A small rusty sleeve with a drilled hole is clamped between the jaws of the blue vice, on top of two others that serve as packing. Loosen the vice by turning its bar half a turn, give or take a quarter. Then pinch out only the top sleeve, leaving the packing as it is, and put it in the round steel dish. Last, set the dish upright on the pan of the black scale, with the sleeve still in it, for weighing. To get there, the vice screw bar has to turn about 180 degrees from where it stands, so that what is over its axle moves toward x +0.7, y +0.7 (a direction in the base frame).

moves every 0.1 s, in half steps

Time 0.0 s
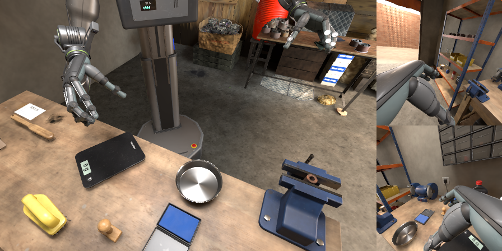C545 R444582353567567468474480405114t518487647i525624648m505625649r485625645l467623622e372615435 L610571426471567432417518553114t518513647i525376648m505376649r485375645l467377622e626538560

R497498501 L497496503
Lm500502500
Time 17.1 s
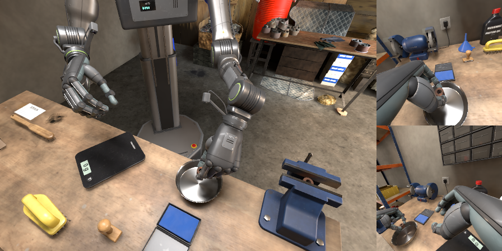C545 R443582352567567468474480405030t518532648i525579649m505580649r485581645l467583630e372615436 L510621323463593502517505599009t518464647i519427649m508447575r488449567l474451561e536581433

hold
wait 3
R501496504
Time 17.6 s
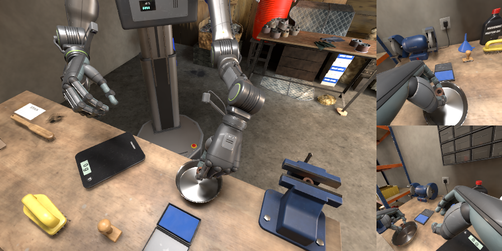C545 R443582352567567468474480405030t518532648i525579649m505580649r485581645l467583630e372615436 L509622324463593502517505598009t518464647i519427649m508447575r488449567l474451561e536581433

R502496507
hold
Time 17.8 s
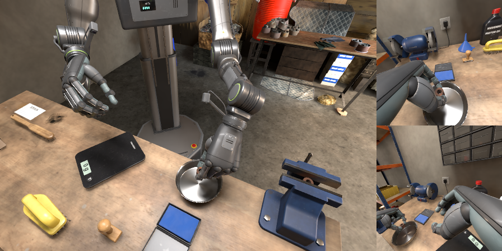C545 R443582353567567468474480405030t518532648i525579649m505580649r485581645l467583630e372615436 L509622323463593502517505599009t518464647i519427649m508447575r488449567l474451561e536581433

hold
hold
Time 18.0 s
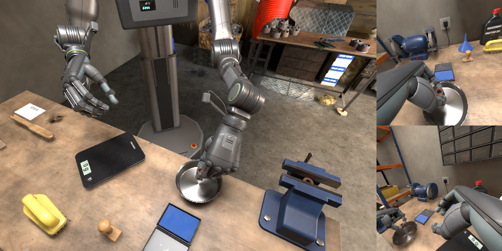C545 R443582353567567468474480405030t518532648i525579649m505580649r485581645l467583630e372615436 L509622324462593502517505599009t518464647i519427649m508447575r488449567l474451561e536581433

L501506504
L501516504
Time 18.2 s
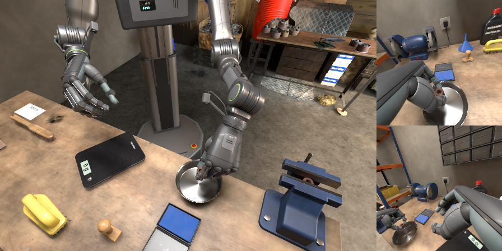C545 R443582353567567468474480405030t518532648i525579649m505580649r485581645l467583630e372615436 L509622324463593502516505599009t518464647i519427649m508447575r488449567l474451561e536581433

L501534504
L501548503
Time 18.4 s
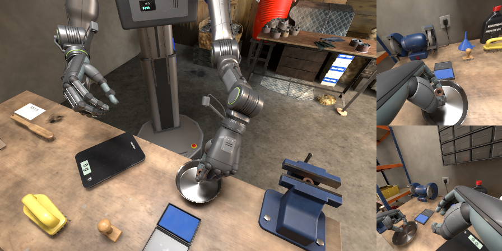C545 R443582353567567468474480405030t518532648i525579649m505580649r485581645l467583630e372615436 L509625324463593502517505599009t518464647i519427649m508447575r488449567l474451561e535582433

L501552503
L501548503
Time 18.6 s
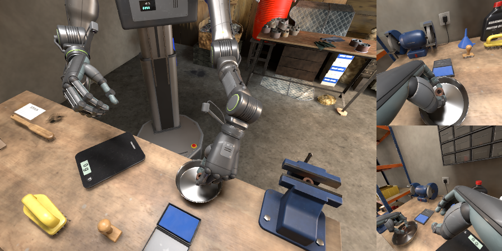C545 R443582353567567468474480405030t518532648i525579649m505580649r485581645l467583630e372615436 L509631323462593502517505598009t518464647i519427649m508447575r488449567l474451561e535581433

L501538503t502489498r500499499l500499500
L501526503
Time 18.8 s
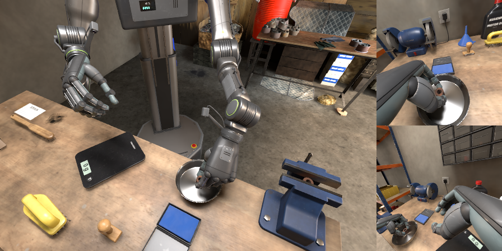C545 R444582353567567468474480405030t518532648i525579649m505580649r485581645l467583630e372615436 L509635323462593502517505598009t518464648i519427649m508447575r488449567l474450561e535581432

L501516504500500500500
L501508504t501492498i501508498
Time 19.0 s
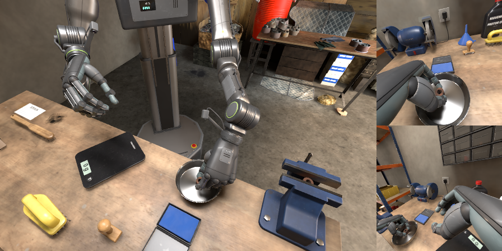C545 R443582353567567468474480405030t518532648i525579649m505580649r485581645l467583630e372615436 L509636323462593502517504598009t519464648i519427649m508447575r488449566l474450561e535581432

L501504504t500497499i500503499
L501502504t500501500i500499500
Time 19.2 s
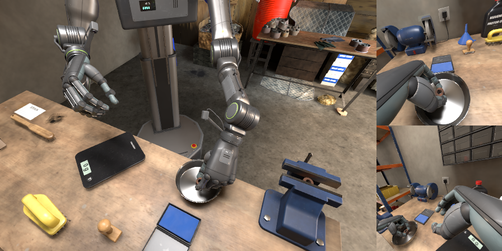C545 R444582353567567468474480405030t518532648i525579649m505580649r485581645l467583630e372615436 L509637323462593502517504598010t519464648i519426649m508447575r488449566l474450561e535580432

hold
Lt500501500
Li500499500
Lt500503500i500497500
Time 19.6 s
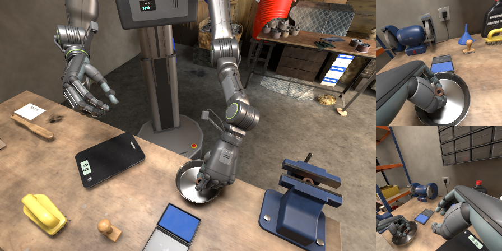C545 R443582353567567468474480405030t518532648i525579649m505580649r485581645l467583630e372615436 L509637323462593502517505598012t519465648i519425649m508447575r488449566l474450561e535580432

Lt500507500i500492500m500501503r500502503l500501502
Li499493500m500500505r500501504l501503504
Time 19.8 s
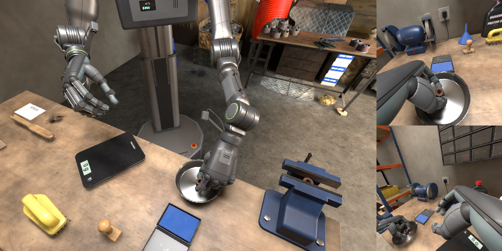C545 R443582353567567468474480405030t518532648i525579649m505580649r485581645l467583630e372615436 L509637323462593502517504598017t519469648i519421649m508447576r488449567l474450561e535580432

L501496504t499504500m500500507r500504505l501504505
Lm500500507r500502507l501501505
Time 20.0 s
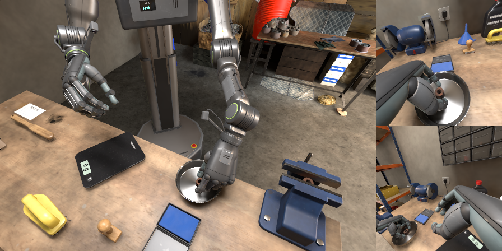C545 R443582353567567468474480405030t518532648i525579649m505580649r485581645l467583630e372615436 L509637323462593502517504598022t518472648i518417649m508447580r488451571l474453565e535580432

R504498501497498501500 L501492504m500499505r500500505l500500504
R509504499495496503500 L501488504m500500503r500499504l500499503
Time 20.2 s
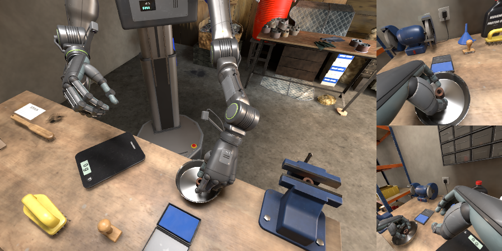C545 R444582353567567468474480405030t518532648i525579649m505580649r485581645l467583630e372615436 L509637323462593502517504598023t518472648i518416649m508447584r488452575l474453568e535580432

R518512497492490506500 L503476505m500500503r500500503
R531524493487484509500 L503462505l501500502
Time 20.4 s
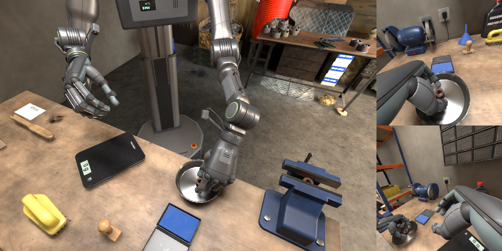C545 R445583352567567468477478405030t518532648i525579649m505580649r485581645l467583630e373616437 L509636323462593502517504599023t518473648i518416649m508447586r489452577l474453569e535581432

R545536489481476515500 L506442506
R558548482473470519500 L510424507m499501502r500500501
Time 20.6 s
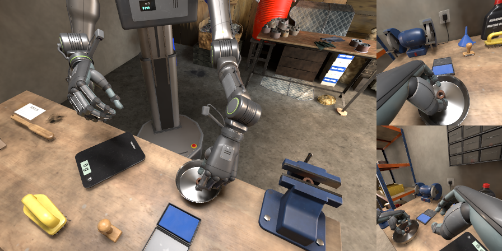C545 R448586351566568469484472405030t518532648i525579649m505580649r485581645l467583630e376618439 L510631323463593502517505599023t518473648i518416649m508447587r489452578l475453570e535581433

R570558478468464522500 L522410511498500499500
R577566476463460524500 L533404516493500496500
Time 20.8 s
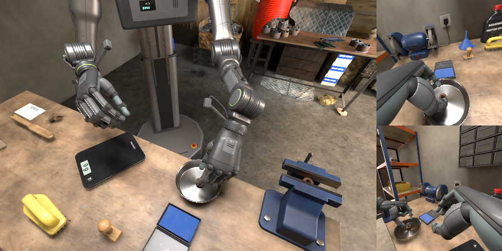C545 R454591349565570470497463407030t518532648i525579649m505580649r485581645l467583630e381620442 L511624324463593501516505599023t518473648i518416649m507448588r489452578l475453570e536582433

R579568476463458526500 L549406524486500490500t500503500i500497500
R579566476463458524500 L563418532478500483500t500506500i500494500
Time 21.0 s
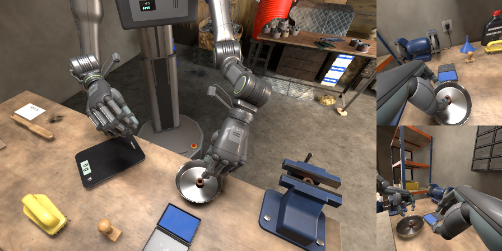C545 R461597346563572471512454412030t518532648i525579649m505580649r485581645l467583630e387622444 L515615325465594498516508598023t518473648i518416649m507448588r489452579l475453570e539584435

R577564476463460524500 L578430539470498476500t500509500i500491500
R577564476463460524500 L593442545459496469500t500508500i499492500
